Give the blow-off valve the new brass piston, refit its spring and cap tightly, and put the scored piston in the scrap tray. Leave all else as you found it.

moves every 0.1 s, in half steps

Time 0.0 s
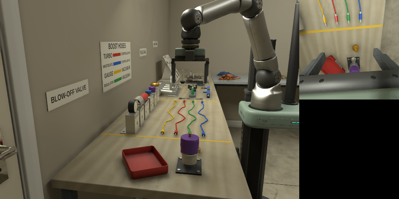C512 R541533479500600500598500480110e614456530

hold
B504500500
B515500500
B529500500
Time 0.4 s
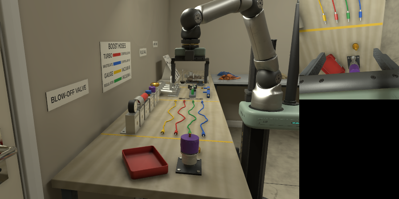C512 R540533476500600500598500480110e613455527

B542500500
B552500500
B558500500
B560500500
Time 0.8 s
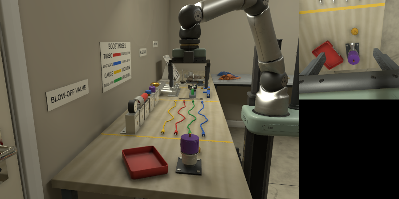C512 R535533453500600500598500480110e609455506

B558500499
B552500499
B543500500
B531500500
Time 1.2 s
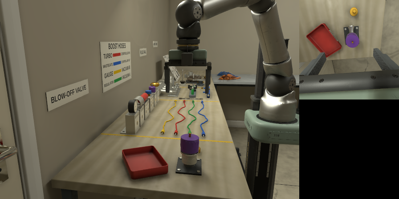C512 R531533431500600500598500480110e604456483

B517500500
hold
hold
hold
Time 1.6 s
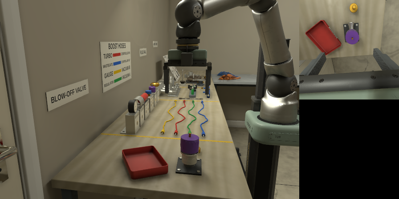C512 R530533429500600500598500480110e603456479

hold
hold
R502510498500544500500
R505520495500588500470
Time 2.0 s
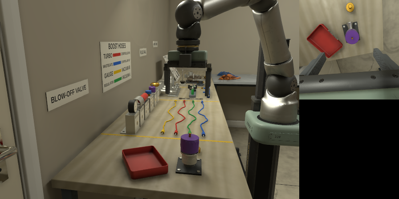C512 R531534429500600500591500458110e604456479

R505524493500604500500
R503524494500606500500
R505524495500606500500
R505524495500606500500
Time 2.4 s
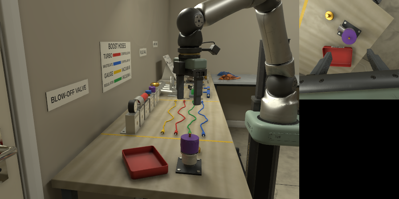C512 R532540427500600500533500406080e605456474

R505524495500606500500
R502524496500606500500
R502524496500604500500
R502524496500604500500
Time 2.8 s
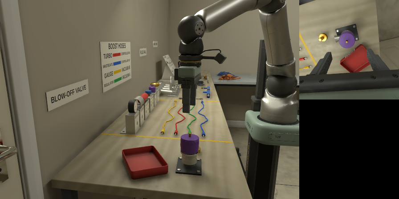C512 R532545427500600500455500410080e607457470

R502524498500606500500
R502526498500606500500
R502526498500604500500
R502524496500604500500
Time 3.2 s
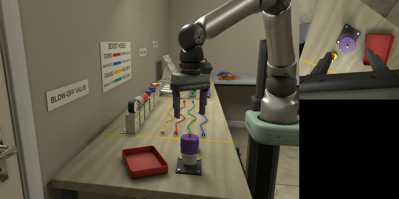C512 R533551426500600500405500470080e608459464

R502524498500606502500
R500524498500606500500e505510478
R500524498500606500500
R500526500500604500500
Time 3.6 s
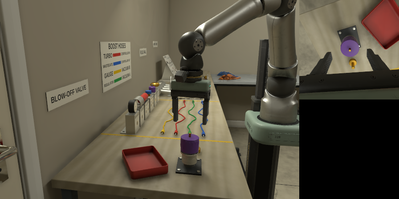C512 R533556426500600500412500548080e610461459

R502524498500604500500
R500522500500596500500
R500514500500560500500
hold
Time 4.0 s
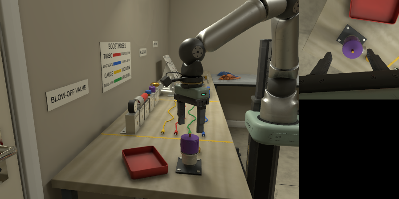C512 R533560426500600500452500588080e611464453

hold
hold
R503512510
R504528519
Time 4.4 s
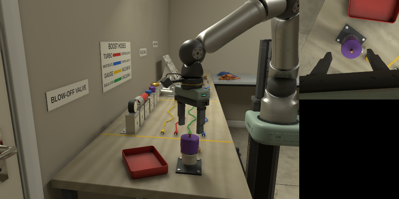C512 R534562427500600500451500587080e611464453

R502554514
R499576504
R500570500
R500546500
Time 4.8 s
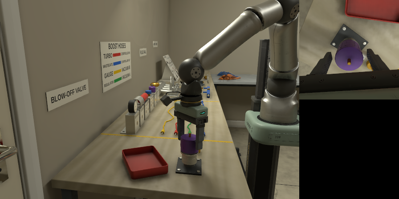C512 R534575428500600500451500587080e608468450

R500522500
hold
hold
R502498500500502500466
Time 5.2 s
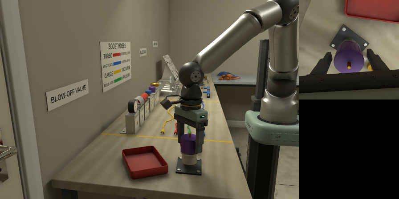C512 R533577428500600500451500587080e607469449

hold
hold
R500500500
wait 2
R500500500500454500500
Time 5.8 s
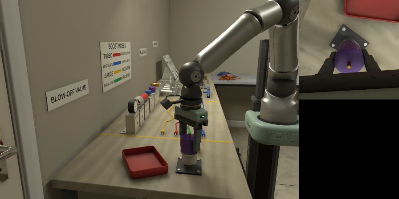C512 R534577428500600500448500586057e607469449

R500500500500408500500
R500500500500390500500e480486534
R500500500500390500500
R500500500500392500500
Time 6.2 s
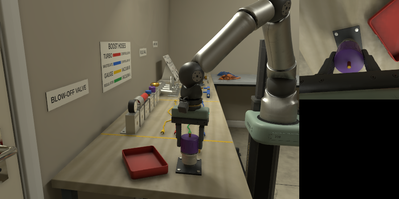C512 R534577428500600500402500521057e603467455

R500500500500392500500
R500500500500392500500
R500500500500392500500
R500500500500394500500
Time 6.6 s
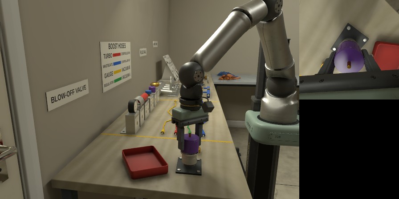C512 R534577428500600500418500443057e599465461

R500500500500394500500e480496532
R500500500500392500500
R500500500500392500500
R500500500500392500500
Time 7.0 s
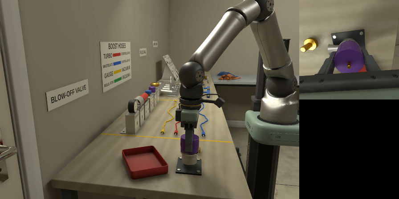C512 R534577428500600500485500401057e595465467

R500500500500392500500
R500500500500394500500
R500500500500392500500
R500500500500392500500
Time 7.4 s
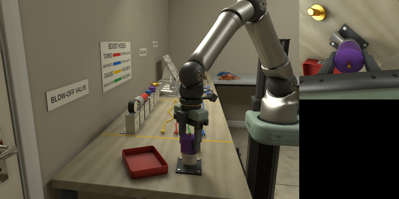C512 R534577428500600500563500422057e592465472

R500500500500392500500
R500500500500392500500e478506531
R500500500500392500500
R500500500500392500500
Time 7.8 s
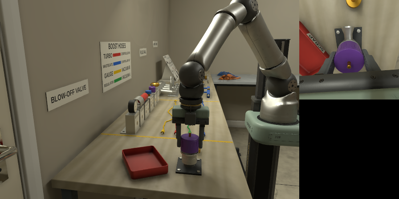C512 R534577428500600500600500493057e587466479

R500500500500394500500
R500500500500392500500
R500500500500392500500
R500500500500392500500
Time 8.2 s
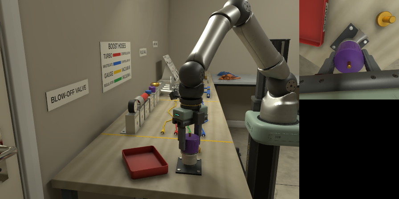C512 R534577428500600500574500568057e583467484

R500500500500392500500
R500500500500392500500e474516531
R500500500500392500500
R500502500500394500500
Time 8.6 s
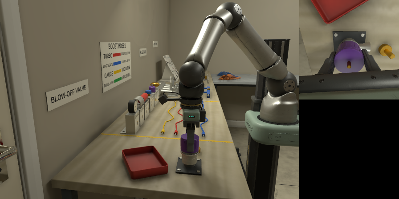C512 R534577428500600500501500600057e578470491

R500502500500396500500
R500502500500414500500
R500502500500436500500
R500502500500460500500
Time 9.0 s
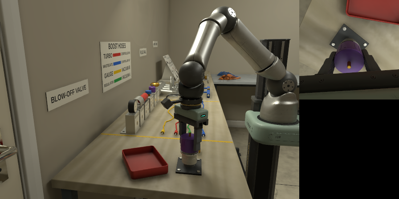C512 R534577428500600500445500584057e575473496

R500502500500478500511
hold
R500500500500498500500
hold
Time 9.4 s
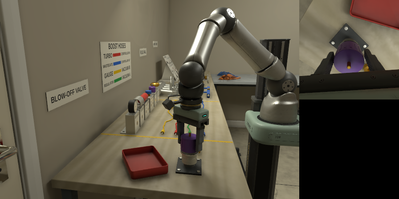C512 R534577428500600500440500580068e574474496

R500500498500508500500
R500500498500546500500
R500500500500588500500e517484480
R500500502500606500500
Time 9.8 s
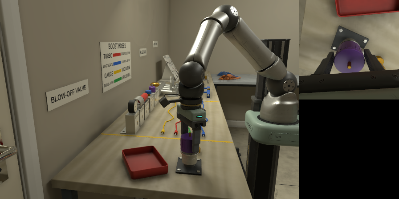C512 R534577428500600500481500598068e576472494

R500500500500608500500
R502500498502608500500
R500500500502608500500
R500500500500610500500
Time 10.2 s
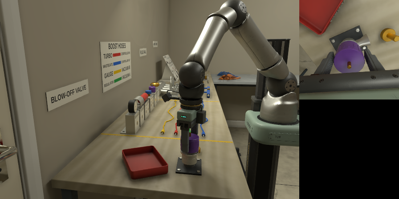C512 R534577428500600500559500581068e581468487

R500498500500610500500
R500500500500608500500e517492478
R498500500500608500500
R500500502500608500500
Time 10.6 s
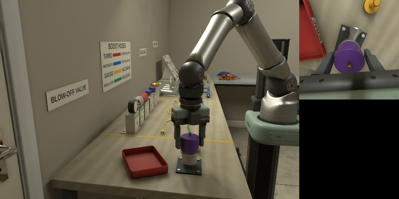C512 R533577428500600500599500511068e585466482

R500500500500608500500
R500500500500608500500
R500500500500610500500
R502500500500610500500
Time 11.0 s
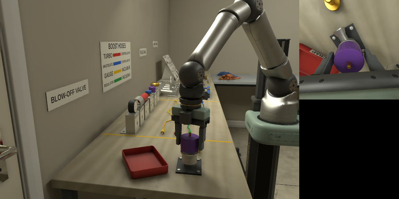C512 R534577428500600500575500434068e590465475

R500500500500608500500
R500500500500608500500
R500500500500608500500e513500477
R500500500500610500500
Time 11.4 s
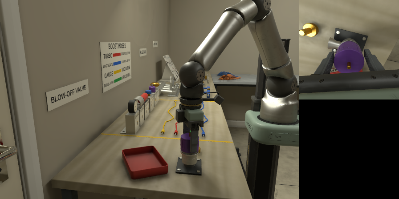C512 R534577428500600500502500400068e594464470

R500500500500610500500
R500500498500608500500
R500500500500608500500
R500500500500608500500
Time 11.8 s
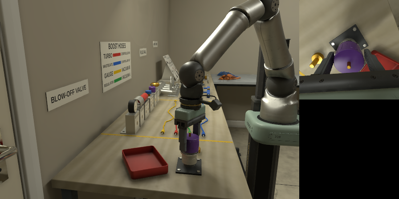C512 R534577428500600500428500431068e598465464

R500500500500608500500
R500500500500608500500
R500500500500608500500e513506477
R500500500500610500500
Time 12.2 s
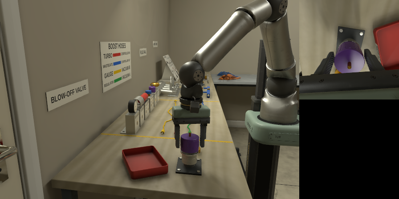C512 R534577428500600500400500506068e602466458

R500500502500610500500
R500502500500608500500
R500502500500604500500
R500500500500584500500
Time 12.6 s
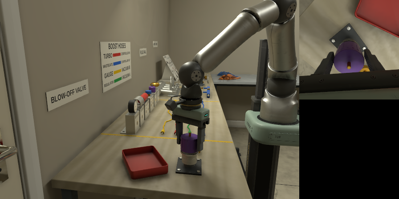C512 R534577428500600500435500576068e605468451

R500500500500560500500
R500500500500532500500
hold
hold
R500500500500500500478
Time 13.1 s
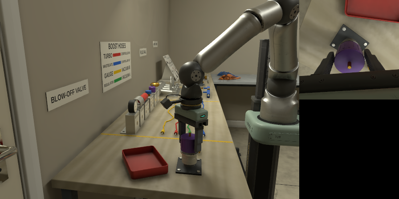C512 R534577428500600500452500588068e607469449

hold
hold
R500500500
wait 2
R500500500500454500500
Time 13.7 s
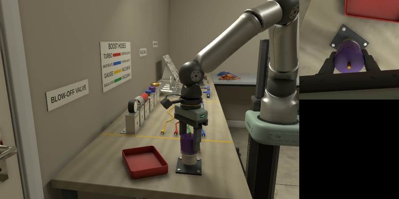C512 R534577428500600500452500588057e607469449

R500500500500408500500
R500500500500394500500
R500500500500394500500e480488534
R500500500500392500500
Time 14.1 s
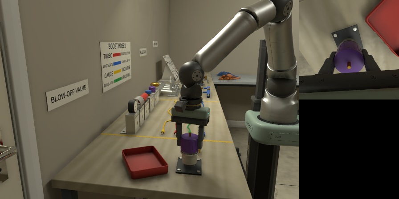C512 R534577428500600500405500532057e603467455

R500500500500392500500
R500500500500392500500
R500500500500392500500
R500500500500392500500
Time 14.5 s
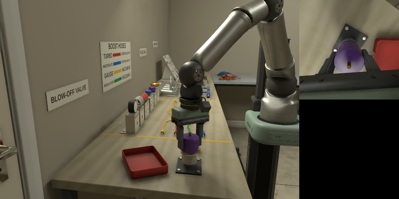C512 R534577428500600500412500452057e599465461

R500500500500392500500
R500500500500392500500
R500500500500392500500
R500500500500392500500e480498532
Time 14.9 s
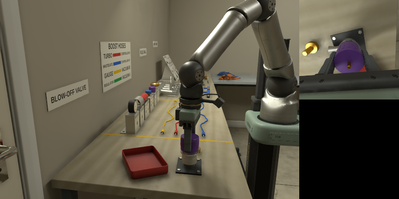C512 R534577428500600500475500403057e596464467

R500500500500392500500
R500500500500394500500
R500500500500392500500
R500500500500392500500
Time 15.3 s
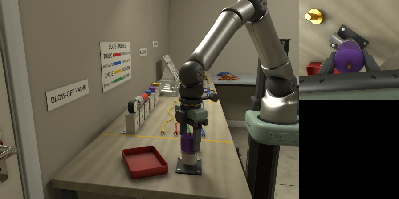C512 R534576428500600500554500416057e592464473

R500500500500392500500
R500500500500392500500
R500500500500392500500
R500500500500394500500e478508531
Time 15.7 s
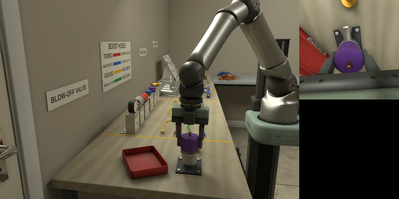C512 R534576428500600500598500482057e588465478

R500500500500394500500
R500500500500392500500
R500500500500392500500
R500500500500392500500
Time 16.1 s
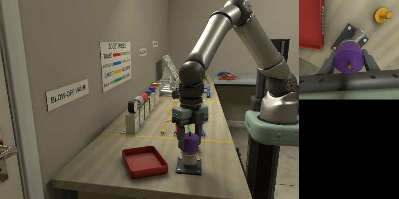C512 R534576428500600500580500559057e583467485

R500500500500392500500
R500500500500392500500
R500500500500392500500
R500500500500392500500e474518531
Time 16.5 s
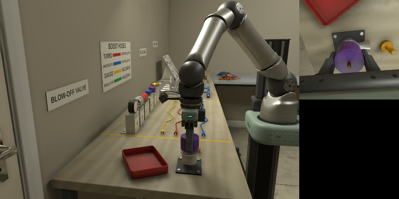C512 R534576428500600500511500599057e579470491

R500500500500396500500
R500500500500414500500
R500500500500436500500
R500500500500460500500
